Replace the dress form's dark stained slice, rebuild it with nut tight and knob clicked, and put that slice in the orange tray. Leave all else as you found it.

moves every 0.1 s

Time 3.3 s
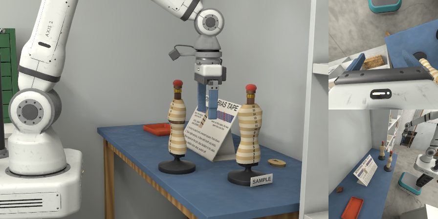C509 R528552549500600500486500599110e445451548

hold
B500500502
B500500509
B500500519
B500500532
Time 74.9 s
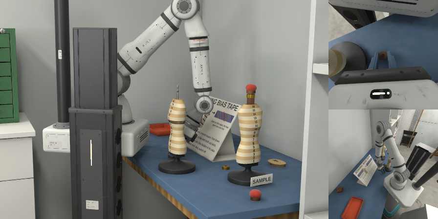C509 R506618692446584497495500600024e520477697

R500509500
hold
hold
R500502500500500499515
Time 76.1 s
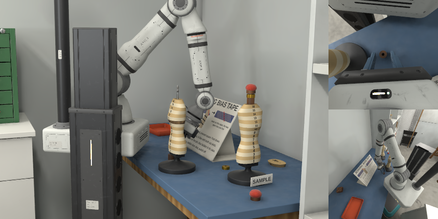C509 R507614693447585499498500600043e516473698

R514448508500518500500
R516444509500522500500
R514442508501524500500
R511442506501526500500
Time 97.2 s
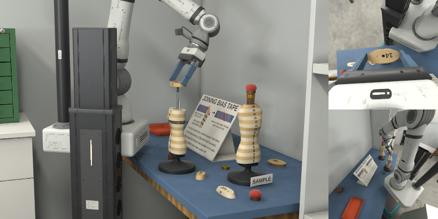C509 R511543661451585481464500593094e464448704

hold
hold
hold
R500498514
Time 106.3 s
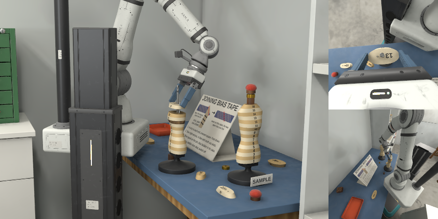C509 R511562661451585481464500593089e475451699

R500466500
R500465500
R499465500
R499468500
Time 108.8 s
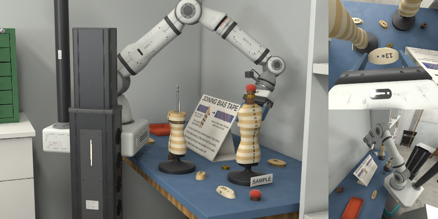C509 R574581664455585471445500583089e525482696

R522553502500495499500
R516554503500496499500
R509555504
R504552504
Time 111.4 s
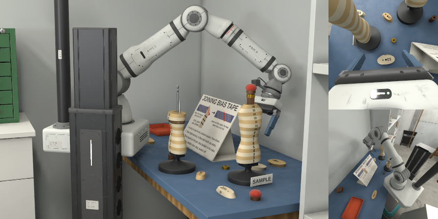C509 R579586662457585470444500583109e527485695

R459457503500506501500
R455462504500506501500
R450467505500507501500
R448472504500507501500
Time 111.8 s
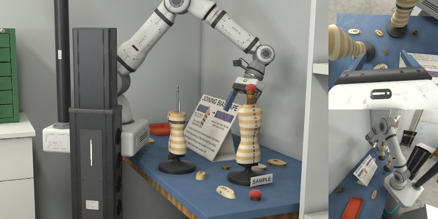C509 R563571664454585474450500587102e511469696

R445477502500506500500
R443481501500506500500
R442485499500506501500
R442490496500506501500
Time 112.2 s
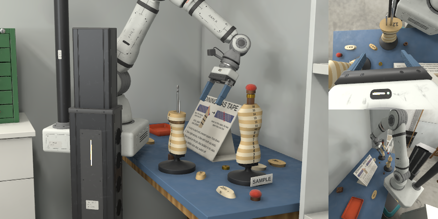C509 R540562665453585478458501591102e492457698

R442496493500505501500
R443501491
R453507490500502501500
R466512491
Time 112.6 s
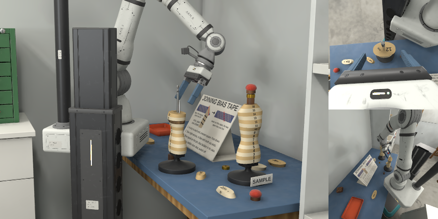C509 R517560663451585481463500593102e477451700

R482509494
hold
hold
hold
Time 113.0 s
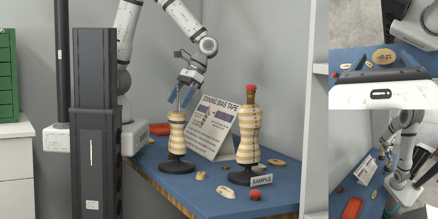C509 R510563661451585481464500593102e475451699

R500510500
R500518500
R500519500
R500514500
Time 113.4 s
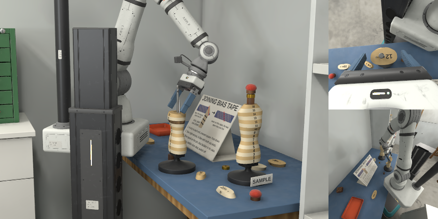C509 R510569661450585481464500593102e479452698

R500508500
hold
hold
R500499500500500500460
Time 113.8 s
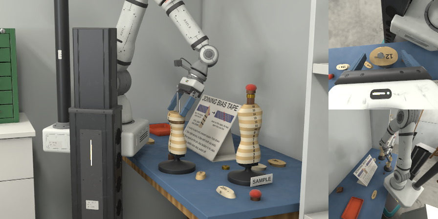C509 R510571661450585481464500593102e481453697

R500500500500500500460
R500500500500500500460
R500500500500500500460
R500500500500500500460
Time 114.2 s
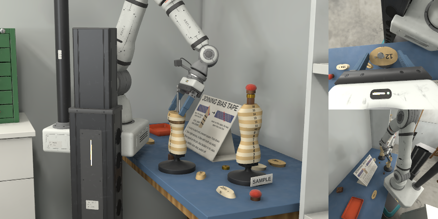C509 R510571661450585481464500593082e481453697

R500500500500500500490
R500500500500500500490
R500500500500500500490
R500500500500500500490
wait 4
R500487500
R500473500
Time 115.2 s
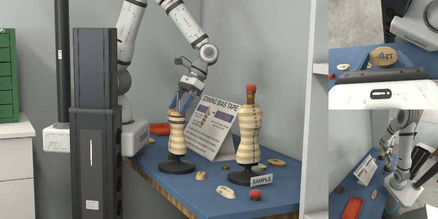C509 R510569661450585481464500593081e479452697

R500464500
R499462500
R500461500500500500500
R499462500
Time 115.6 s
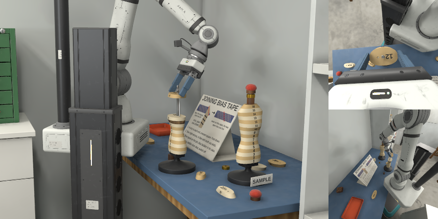C509 R510554661451585481464500593081e469449702

R499465500
R500470500
R500482500
hold
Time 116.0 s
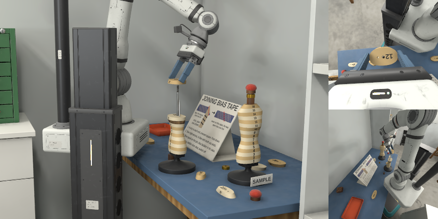C509 R510542661451585481464500593081e463448704

hold
hold
R503498487
R506496472
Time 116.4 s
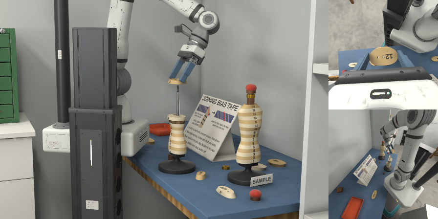C509 R511541657451585481464500593081e464448704

R509501457
R509509450
R509519449
R509526451
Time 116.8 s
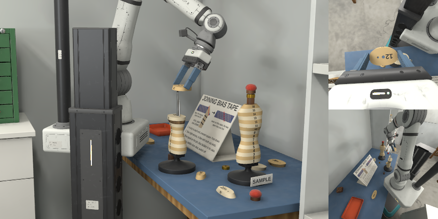C509 R514546637450585482465499594081e473451695

R509532454
R508535456
R508538458499500500500
R508540460
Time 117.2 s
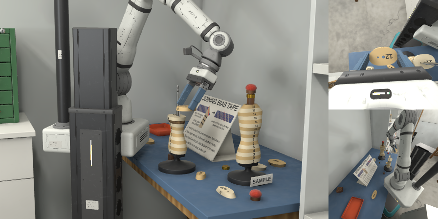C509 R517561619450585482465499594081e485458681

R508543463
R508544465
R508545466
R508545467
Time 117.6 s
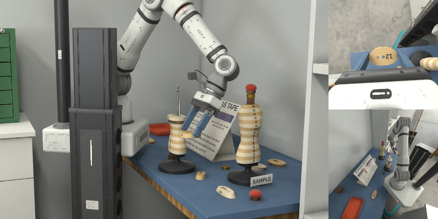C509 R519577606450585482465499594081e496469667

R509546468
R510547469
R511548471
R513549474
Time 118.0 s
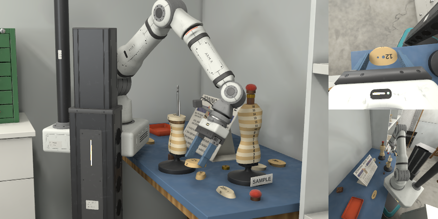C509 R523599592450585482465499594081e504484654

R515549481
R515548489
R511540495
R506529499
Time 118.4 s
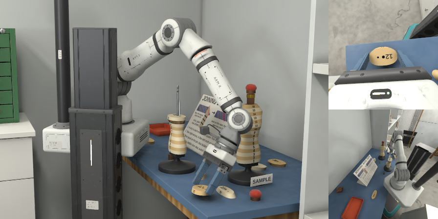C509 R528617587450585482465500594081e511500646

R502517501
R500510501
hold
R500505500499501499500
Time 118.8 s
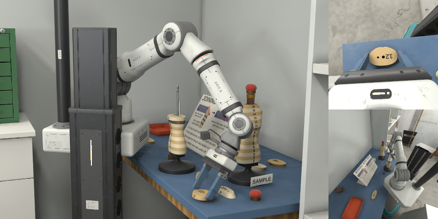C509 R528619587450585482464499593081e513503645

hold
hold
R500503500499500499517
R500500500499500499521
hold
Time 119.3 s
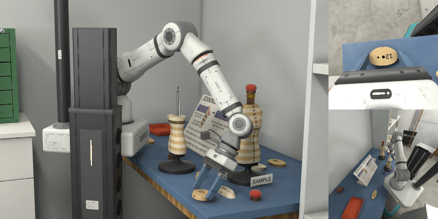C509 R528620587450585482465499594087e512503645

hold
hold
R500497501
R496485502
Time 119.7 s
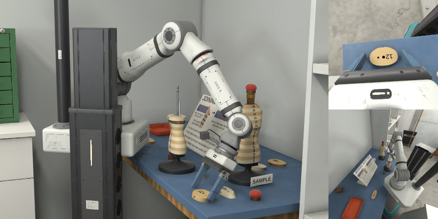C509 R528619588450585482465500594102e512502645

R491470504
R482458507
R476454512
R472453517
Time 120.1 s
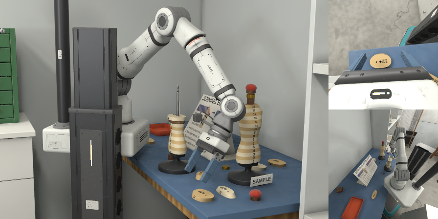C509 R523607590451585481465500594102e505488650

R472453520
R473454524
R474456527500500500495
R476457531
